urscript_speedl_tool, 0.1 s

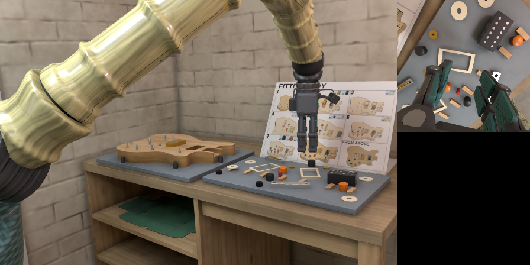R 293 259 1046, -1 100 1, -32 1 -95, 50. Camera 1257, -1 20 98, 100 6 0

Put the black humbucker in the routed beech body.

speedl(in_tool([0.198, 0.067, 0.016, -0.01, 0.01, 0.55]), a=5)
rq_move(141)
